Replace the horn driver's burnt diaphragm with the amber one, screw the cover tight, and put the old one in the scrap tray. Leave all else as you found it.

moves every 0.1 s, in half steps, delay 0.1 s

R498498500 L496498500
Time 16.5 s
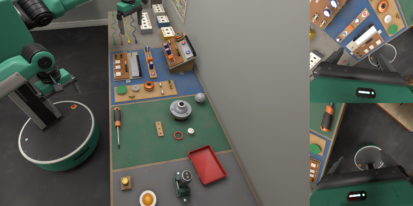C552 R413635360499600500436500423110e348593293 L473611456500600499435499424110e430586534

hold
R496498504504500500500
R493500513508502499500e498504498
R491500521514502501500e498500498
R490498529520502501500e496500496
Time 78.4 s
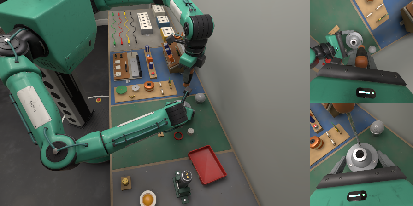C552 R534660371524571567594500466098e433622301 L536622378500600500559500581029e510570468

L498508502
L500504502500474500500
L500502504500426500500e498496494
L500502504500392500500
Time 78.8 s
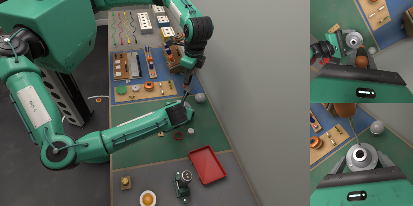C552 R534660371524571567594500466098e433622301 L536623378500600500547500588029e510571468

L498502502500380498500e496490494
L498502502500380498500
L498500502500378498500e495488492
L500500502500378500500
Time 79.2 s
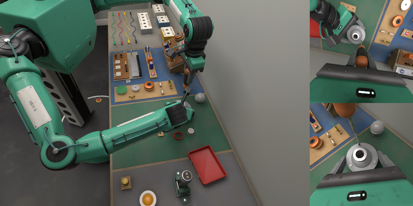C552 R534660371524571567594500466098e433622301 L536623378500600500464500593029e509568468

L500500502500380500500e495490492
L500500504500380500500
L498500504500378498500e495488492
L498500502500378498500
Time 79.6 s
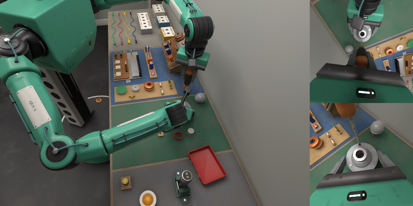C552 R534660371524571567594500466098e433622301 L537623378500600500405500530029e509565468

L498500502500380498500e493486490
L500500502500380500500
L500500504500378500500e493486490
L498500504500378498500
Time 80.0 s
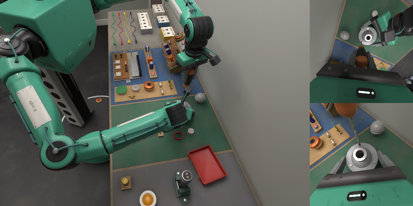C552 R534660371524571567594500466098e433622301 L537623378500600500416500445029e507562467

L498500502500380498500e491484491
L498500502500380498500
L498500502500380498500e489484489
L498500504500378498500
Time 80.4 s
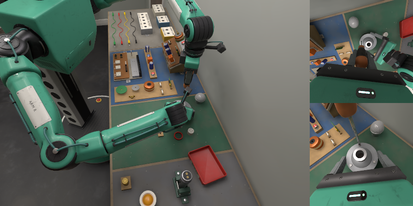C552 R534660371524571567594500466098e433622301 L536623378500600500490500401029e506558466

L498500504500378498500e489482489
L498500504500380500500
L498500502500380498500e487480485
L498496502500408498500
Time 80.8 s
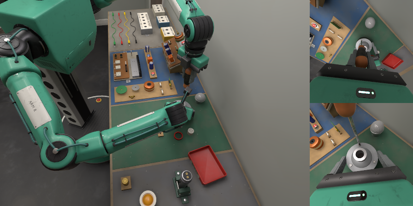C552 R534660371524571567594500466098e433622301 L536623378500600500578500438029e503552464

L498488502500462500500
L498484504500524500500
L500488504500576500500e506516502
L500496502500608500500e510524501
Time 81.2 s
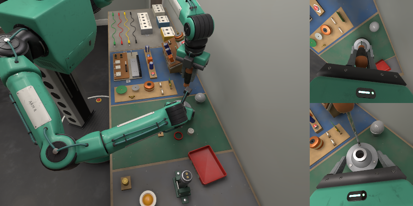C552 R534660371524571567594500466098e433622301 L536621378500600500573500432029e503551465

L500498502500618502500
L498498502500620502500e512528503
L498498504500620502500
L498498502500620500500e508522499
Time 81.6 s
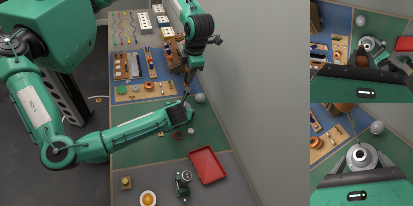C552 R534660371524571567594500466098e433622301 L537621378500600500505500400029e505555466

L500498502500618500500
L498498502500618500500e508522499
L498498502500620502500
L498498502500620502500e506522498
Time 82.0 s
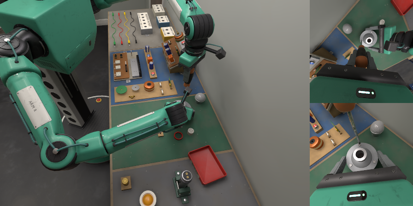C552 R534660371524571567594500466098e433622301 L537621378500600500427500432029e506559467

L498498502500620500500
L498498502500620500500e504518498
L498498502500620500500
L498498502500620502500e504518496
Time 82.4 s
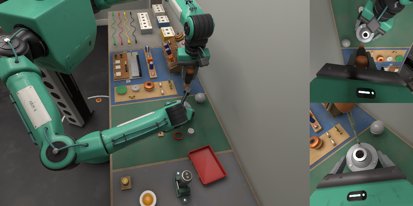C552 R534660371524571567594500466098e433622301 L537621378500600500403500524029e508564467

L498498502500620502500
L498496504500618500500e504516498
L498498504500618500500
L498498504500620500500e502514498
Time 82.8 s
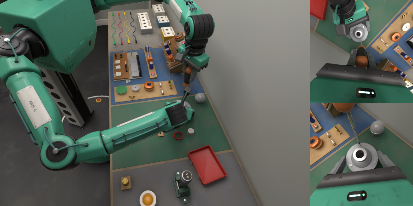C552 R534660371524571567594500466098e433622301 L536621378500600500446500584029e509566467

L498498502500620500500
L498498502500620500500e502514496
L498498504500620502500
L498498504500594502500
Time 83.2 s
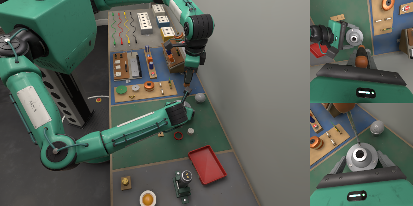C552 R534660371524571567594500466098e433622301 L536621378500600500531499595029e509569468

L498498504498546500500
L498498502498512500500
hold
L498498502
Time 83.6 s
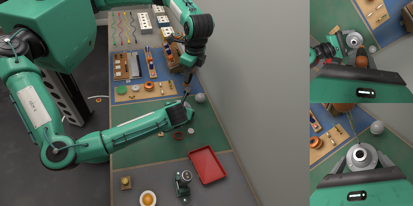C552 R534660371524571567594500466098e433622301 L536621378500600500559500581029e510571468

L498500504
L498504504e499498492
L498508504
L498506502
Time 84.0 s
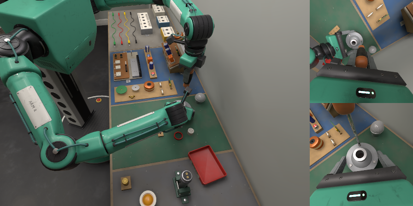C552 R534660371524571567594500466098e433622301 L536622378500600500559500581029e510570468

L498504502500474500500
L498502502500428500500
L498502502500392500500e497494490
L500502502500380500500
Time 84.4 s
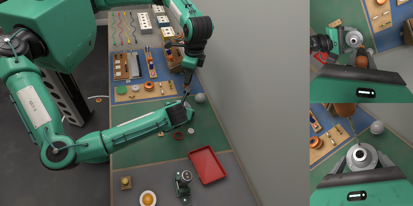C552 R534660371524571567594500466098e433622301 L536623378500600500529500596029e510570468

L500502502500378500500e495490492
L500502502500380500500
L498502502500380498500e496490494
L498502502500378498500
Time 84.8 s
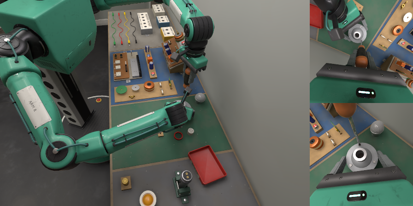C552 R534660371524571567594500466098e433622301 L536623378500600500435500576029e509567468

L500502502500378500500e495490492
L500500502500380500500
L498500502500380498500e496492494
L498500504500380498500e494486494
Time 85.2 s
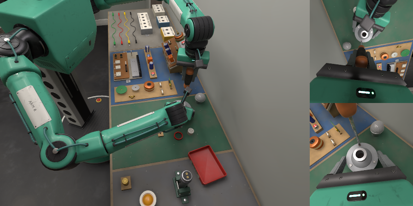C552 R534660371524571567594500466098e433622301 L537623378500600500400500509029e508565467

L498500504500378498500
L498500502500378500500e493488492
L498500502500380500500
L498500502500380498500e491486493
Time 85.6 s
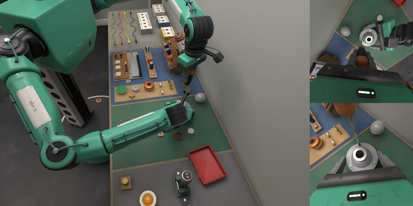C552 R534660371524571567594500466098e433622301 L537623378500600500431500428029e507561467

L498500504500378498500
L498500504500378498500e491484491
L498500504500380500500
L498500504500380498500e489482489
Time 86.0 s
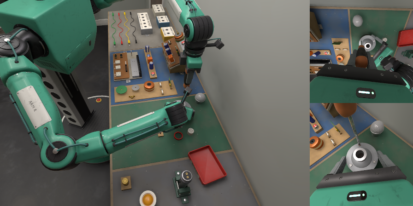C552 R534660371524571567594500466098e433622301 L536623378500600500512500401029e505557466

L498500502500380498500
L498500502500378498500e487482485
L498496502500408500500
L498488502500462500500
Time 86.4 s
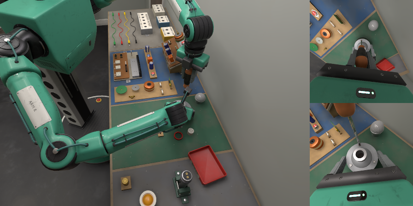C552 R534660371524571567594500466098e433622301 L536623378500600500586500450029e502551464

L498486504500524500500
L498488504500576500500e506512502
L500496504500608500500e510520501
L500496502500618502500
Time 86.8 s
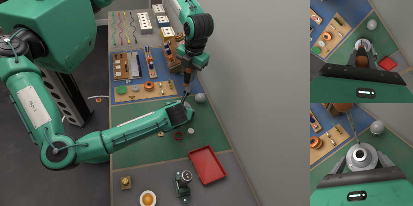C552 R534660371524571567594500466098e433622301 L536621378500600500566500424029e503552465

L500498502500620502500e512530501
L500498502500620500500
L498498502500620500500e508524501
L498498504500618502500
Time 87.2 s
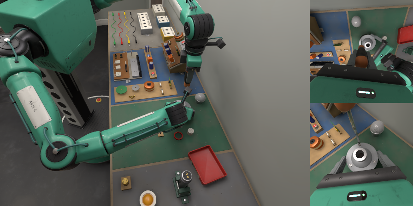C552 R534660371524571567594500466098e433622301 L537621378500600500483500401029e505557466

L498498502500618502500e506522500
L498500502500620500500
L498498502500620500500e506520498
L498498502500620502500
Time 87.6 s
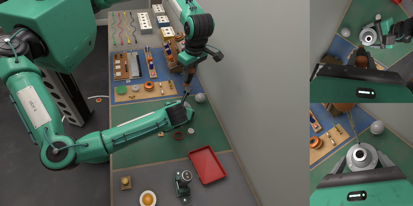C552 R534660371524571567594500466098e433622301 L536621378500600500414500450029e507561467

L498496502500620500500e506520494
L498498502500620500500
L498498502500618500500e504518496
L498498504500618502500
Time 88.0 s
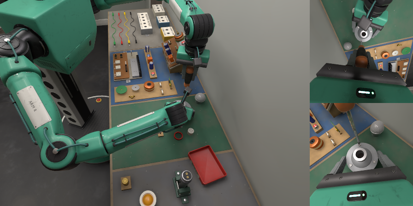C552 R534660371524571567594500466098e433622301 L536621378500600500410500544029e509565467

L498498504500620500500e504516496
L498500504500620500500
L498498502500620500500e502512496
L498498502500620502500
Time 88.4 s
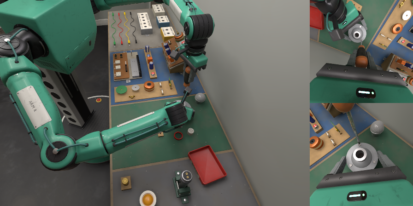C552 R534660371524571567594500466098e433622301 L536621378500600500477500597029e509568468

L498496502500620502500e500512498
L498498504500620500500
L498498504500592500500
L498498504500546500500
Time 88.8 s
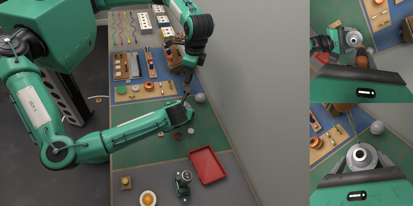C552 R534660371524571567594500466098e433622301 L536621378500600500554499584029e510570468

hold
L498498502498502500500
hold
hold
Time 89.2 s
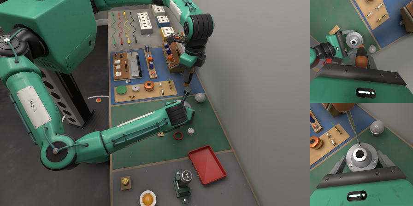C552 R534660371524571567594500466098e433622301 L536621378500600500559500580029e510571468

hold
L498502504
L498506504
L498508504
L498506502500492500500e498498494
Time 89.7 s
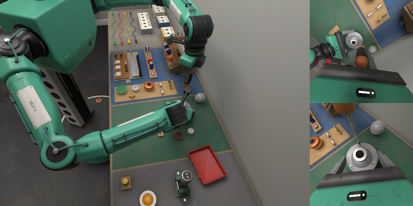C552 R534660371524571567594500466098e433622301 L536622378500600500559500580029e510572468

L498502502502452500500e495494492
L498500502502406500500
L498500502500384500500e497496492
L498500502500380500500
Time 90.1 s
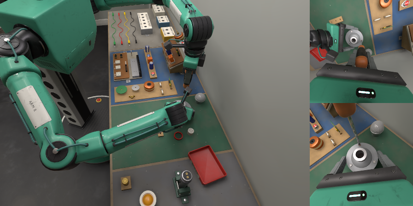C552 R534660371524571567594500466098e433622301 L536622378500600500507500600029e510570468

L498500502500380500500e495490492
L498500502500378500500
L498500502500378500500e496492494
L498500502500380500500
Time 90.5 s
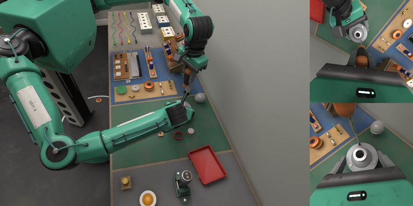C552 R534660371524571567594500466098e433622301 L536622378500600500435500576029e509568468

L498500502500380500500e495490492
L498500502500378500500
L498500502500378500500e494488494
L498500504500380500500
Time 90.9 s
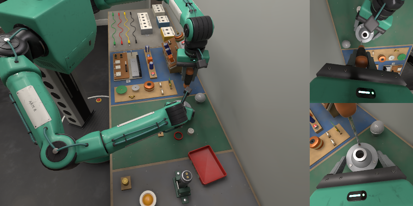C552 R534660371524571567594500466098e433622301 L536622378500600500400500497029e508565467

L498500502500380500500e492486495
L498500504500380500500
L498500502500378498500e492486495
L498500502500378498500
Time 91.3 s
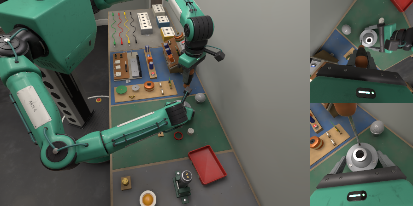C552 R534660371524571567594500466098e433622301 L536622378500600500448500414029e507560467

L498500502500380500500e491486491
L498500504498380500500
R498498502 L498500504498378498500e491484493
L498500504500378498500
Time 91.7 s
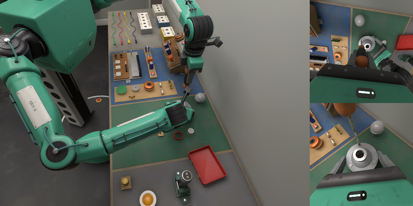C552 R534660371524571567594500466098e433622301 L536622378500600500523500403029e505557466

L498500502500380500500e489484485
L498498502500388500500
L498492502500434498500
L498486502500492498500
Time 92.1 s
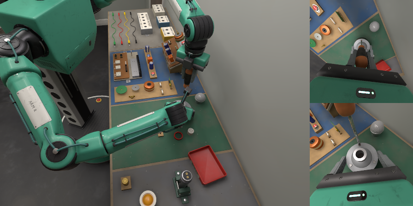C552 R534660371524571567594500466098e433622301 L536622378500600500587500451029e503552465

L498486504500552500500e504508500
L498492504500596502500e508518501
L498496502500616502500e512528499
L500498502500618500500
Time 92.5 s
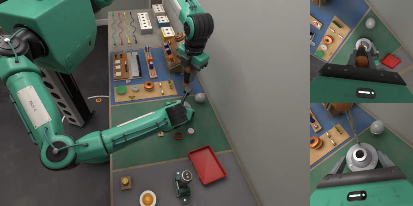C552 R534660371524571567594500466098e433622301 L536621378500600500547500412029e504554466

L500496504500618500500e510526501
L498498504500620502500
L498496502500620502500e508522497
L498498502500618500500
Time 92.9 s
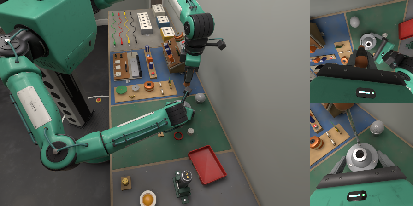C552 R534660371524571567594500466098e433622300 L536621378500600500473500404029e506558467

L498498502500620500500e506522498
L498498502500620502500
L498498500500620502500e504520496
L498498502500620500500
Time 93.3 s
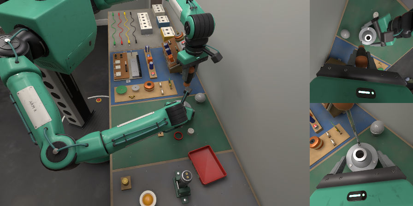C552 R534660371524571567594500466098e433622300 L536621378499600500409499459029e507562467

L496498502500620500500
L496498502500618500500e504520498
L498498502500618500500
L498496502500620500500e502514496
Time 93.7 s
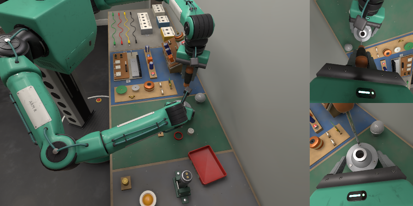C552 R534660371524571567594500466098e433622300 L536621378500600500410500544029e509565467

L498498504500620502500
L498498504500620502500e502514500
L498498504500620500500
L498496502500620500500e502514496
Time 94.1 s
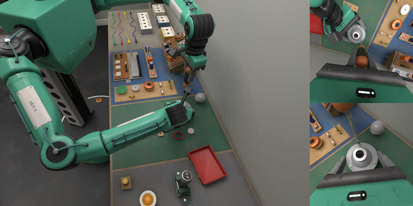C552 R534660371524571567594500466098e433622300 L536621378500600500477499597029e509568468

L498498504500620500500
L498498504500610502500e502512494
L498498504500570502500
L498498502500528500500
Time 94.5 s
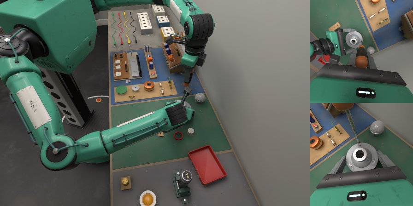C552 R534660371524571567594500466098e433622301 L536621378500600501557500582029e510570468

L498498502
hold
hold
L498502502
L498506502
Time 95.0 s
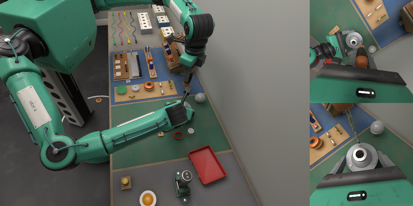C552 R534660371524571567594500466098e433622301 L536621378500600501559500580029e510570468

L498508502
L498506502498492500500
L498504502498450500500
L498500502500406498500e497496492
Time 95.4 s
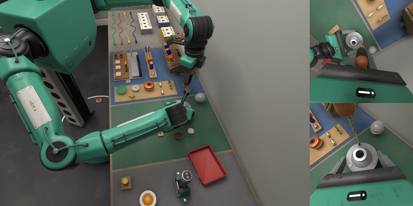C552 R534660371524571567594500466098e433622301 L536622378500600500554500584029e510571468

L498500502500384498500e496488494
L498500502500380498500
L500500502500380500500e496492494
L500500502500378500500
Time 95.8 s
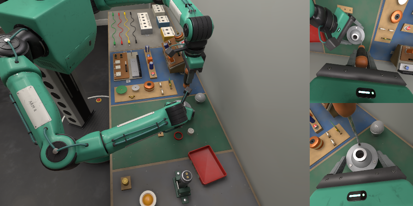C552 R534660371524571567594500466098e433622301 L536622378500600500463500593029e509568468

L498500502500378498500e496490494
L498500502500378498500
L498500502500380498500e495492492
L498500502500380500500
